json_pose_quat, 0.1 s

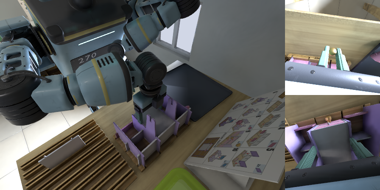R 517 -18 878, 0 0 -100, 0 100 0, 91. L 324 31 820, 32 -3 -95, 11 99 0, 19. Base. Camera 746 -237 1322, -53 43 -73, 66 75 -4
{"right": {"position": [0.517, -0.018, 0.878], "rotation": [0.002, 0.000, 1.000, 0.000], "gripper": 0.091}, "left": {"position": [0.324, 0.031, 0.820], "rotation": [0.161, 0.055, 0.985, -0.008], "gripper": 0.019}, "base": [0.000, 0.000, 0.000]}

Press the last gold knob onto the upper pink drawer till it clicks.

{"right": {"position": [0.517, -0.018, 0.870], "rotation": [0.001, 0.000, 1.000, 0.000]}, "left": {"position": [0.363, 0.009, 0.824], "rotation": [0.258, 0.030, 0.966, -0.009], "gripper": 0.000}}
